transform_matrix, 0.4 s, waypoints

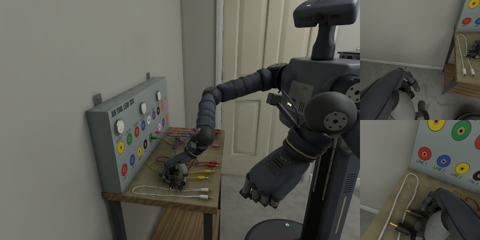R 627 57 856, 14 28 -95, 89 -46 0, 11, tips 18 29 106, 18 66 108, 7 43 75, -10 40 66, -22 39 60. L 451 361 1040, -22 -39 -89, -94 -17 31, 11, tips 17 -28 106, 18 -65 108, 7 -43 75, -10 -40 66, -22 -39 60. Base. Camera 683 734 1369, -13 -93 -35, -99 15 -5
right matrix: 0.442 0.885 0.144 0.627 0.840 -0.465 0.278 0.057 0.314 -0.002 -0.950 0.856; gripper: 0.011; thumb: 0.018 0.029 0.106; index: 0.018 0.066 0.108; middle: 0.007 0.043 0.075; ring: -0.010 0.040 0.066; little: -0.022 0.039 0.060
left matrix: 0.275 -0.935 -0.222 0.451 -0.904 -0.174 -0.391 0.361 0.327 0.308 -0.894 1.040; gripper: 0.011; thumb: 0.017 -0.028 0.106; index: 0.018 -0.065 0.108; middle: 0.007 -0.043 0.075; ring: -0.010 -0.040 0.066; little: -0.022 -0.039 0.060
base: 0.000 0.000 0.000

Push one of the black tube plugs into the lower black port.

right matrix: 0.443 0.885 0.144 0.627 0.844 -0.465 0.266 0.057 0.302 0.003 -0.953 0.854; gripper: 0.009; thumb: 0.017 0.032 0.107; index: 0.018 0.063 0.108; ring: -0.010 0.041 0.066; little: -0.021 0.038 0.059
left matrix: 0.276 -0.935 -0.222 0.452 -0.904 -0.174 -0.391 0.362 0.327 0.308 -0.893 1.039; gripper: 0.012; thumb: 0.017 -0.028 0.107; index: 0.017 -0.066 0.107; ring: -0.010 -0.040 0.067; little: -0.021 -0.039 0.058
